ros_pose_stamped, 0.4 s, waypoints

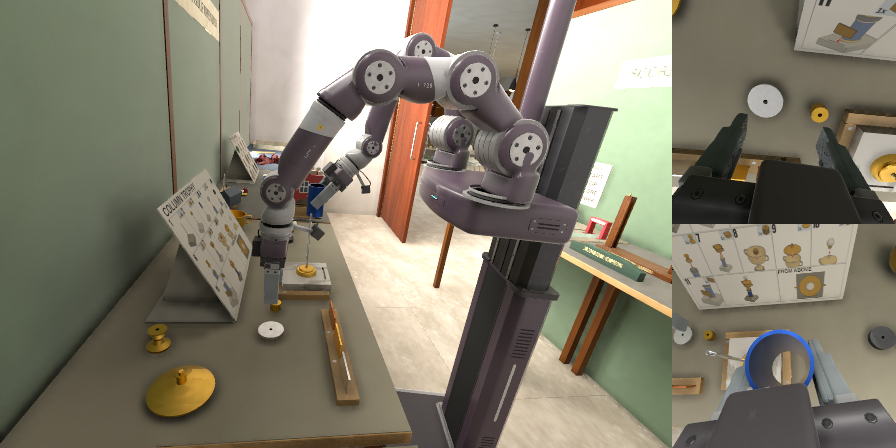R 454 -71 225, 63 19 -75, 30 -96 1, 53. L 505 226 100, -1 0 -100, 9 -100 0, 78. Base. Camera 390 859 484, -1 -94 -33, -99 -3 11
right_pose: {position: {x: 0.4535, y: -0.0713, z: 0.2253}, orientation: {x: -0.926, y: -0.142, z: -0.347, w: 0.049}}
right_gripper: {position: 0.0530}
left_pose: {position: {x: 0.5055, y: 0.2259, z: 0.1003}, orientation: {x: 0.999, y: 0.046, z: -0.003, w: 0.002}}
left_gripper: {position: 0.0785}
base: {forward: 0.0000, left: 0.0000, turn_left: 0.000}

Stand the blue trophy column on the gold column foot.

right_pose: {position: {x: 0.4559, y: 0.0094, z: 0.2900}, orientation: {x: -0.911, y: -0.220, z: -0.340, w: 0.079}}
right_gripper: {position: 0.0431}
left_pose: {position: {x: 0.5055, y: 0.2257, z: 0.1003}, orientation: {x: 0.999, y: 0.046, z: -0.002, w: 0.002}}
base: {forward: 0.0000, left: -0.0001, turn_left: 0.000}
